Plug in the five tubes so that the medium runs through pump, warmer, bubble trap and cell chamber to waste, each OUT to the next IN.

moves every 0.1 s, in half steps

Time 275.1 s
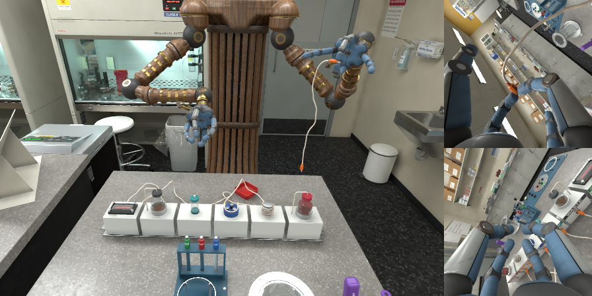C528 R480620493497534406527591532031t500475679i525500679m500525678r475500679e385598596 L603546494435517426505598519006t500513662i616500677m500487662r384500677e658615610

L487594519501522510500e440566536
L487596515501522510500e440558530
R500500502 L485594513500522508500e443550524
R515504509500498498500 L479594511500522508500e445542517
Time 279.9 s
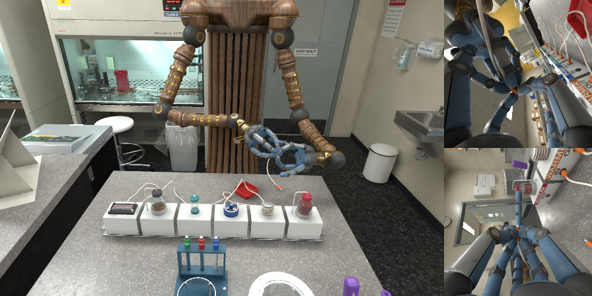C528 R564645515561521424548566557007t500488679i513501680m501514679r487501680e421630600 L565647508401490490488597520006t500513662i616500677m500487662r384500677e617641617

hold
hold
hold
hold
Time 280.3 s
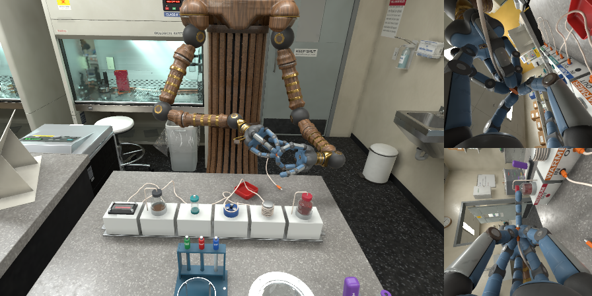C528 R564645515561521424548567557007t500488679i513501680m501514679r487501680e421630600 L565647508401490490488597520006t500513662i616500677m500487662r384500677e617641617

Ri481499489m499484490r519499489 Lt500493495m500512492
Rt500513492i480499488m499482489r520499488 Lt500497498m500505497
Lt500501500m499500500
Lt500501500m500499500
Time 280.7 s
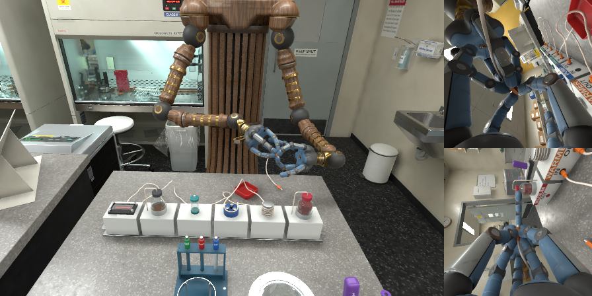C528 R564645515561521424548567557007t500488679i513501680m500514679r487500680e421630600 L565647508401490490488597520007t500514663i616500677m500487662r384500677e617641617

Lt500502500m500498500
Lt500502500m500498500
Lt500505500i502500499m500495500r498500499
Lt500511500i516500491m500489500r484500491
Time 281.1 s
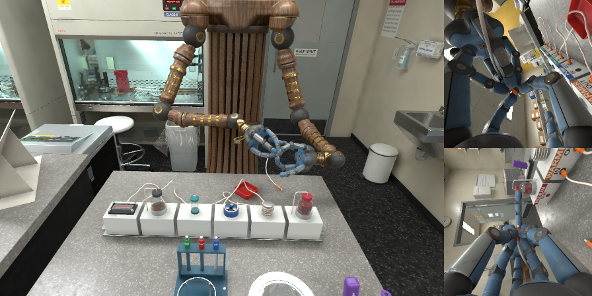C528 R564646515561521424548566557006t500488679i513501680m500514679r487500680e421630600 L564647508401490490488597520013t500517663i616500677m500484662r384500677e617641617

Lt500512499i523500487m500488500r481500489
R496498502 Lt500508500i523500485r481500488
Li515500489m500496501r485500489
Lt500500501i506500495r488500491
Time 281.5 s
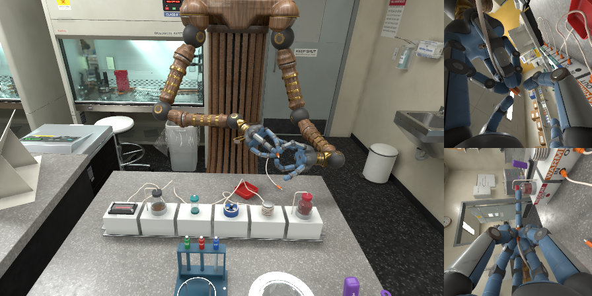C528 R564646515562521424548566557006t500488679i513501680m500514679r487500680e421630600 L564647508401490490488597520036t500528663i639500664m500473662r363500665e617641617

Li503500497
Lt500499500i505500496r495500496
L500498502i505500496
L520500505i505500496
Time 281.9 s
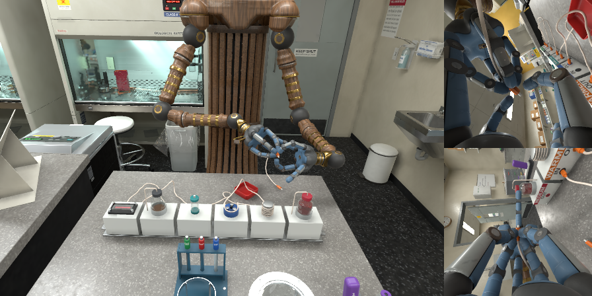C528 R564645515562521424548566557006t500488679i513501680m500514679r487500680e421630600 L564647508401490490488597520035t500527663i642500662m500473663r355500658e617641617

L547502507i504500496
L567506508504502500500i502500498
L573508507508502498500i502500498
R492508497498502504500 L559506506518500495500i504500496e536486496
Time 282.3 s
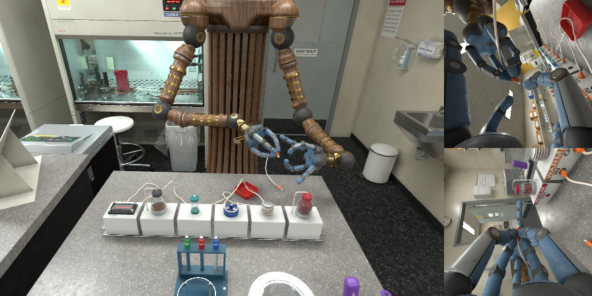C528 R564645515562521424548566557006t500488679i513501680m500514679r487500680e421630600 L576649509401490490488597522035t500527663i643500660m500473663r354500658e622639616

R479518491495502510500 L536502506530500492500
R467526488493504518500 L522502505533500490500i504500496
R461532484492504525500 L516500503533500490500
R463534482492504529500e490480475 L516500503535498490500i505500496
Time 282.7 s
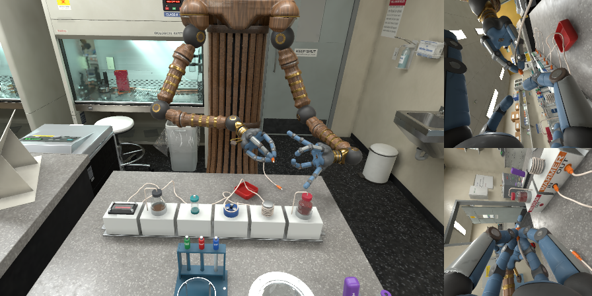C528 R559650512557524422542573553006t500488679i513501680m500514679r487500680e418627597 L584650509401498489494590543035t500527663i643500660m500473663r354500658e627638617

R465532482492506533500e494480470 L516502503535496490500
R467532486492506535500e496478466 L514502503534496492500i503500497
R467530486492504535500e498476464 L514500503534496492500
R469526486494504534500 L514500503534496492500
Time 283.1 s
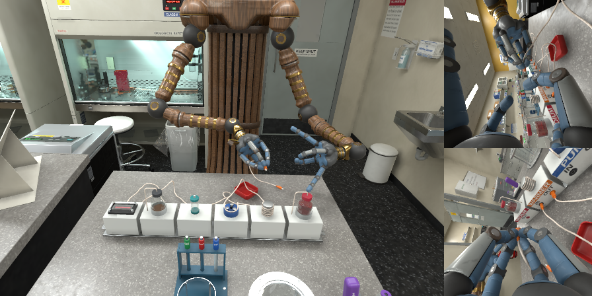C528 R550659507547532418521586546006t500488679i513501680m500514679r487500680e417623591 L589651509401509487498573568035t500527663i646500657m500473663r354500658e629637619

R469526486494504534500 L514502503533494490500
R469526486496502534500 L512500503533494490500
R471526488496502534500 L510500503534492492500e518492503
R471524488496502534500 L510500503532490492500
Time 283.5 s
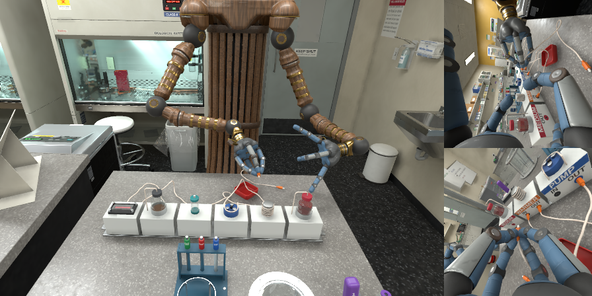C528 R543666504536540415498591542006t500488679i513501680m500514679r487500680e418617583 L592652509403520485498553585035t500527663i646500657m500473663r354500658e632636621

R473524488498500534500 L512502503532490492500
R473526488500500534500 L512502501534490492500
R471526486500500534500 L510500501534490492500
R471526486500500534500 L510500501532488492500
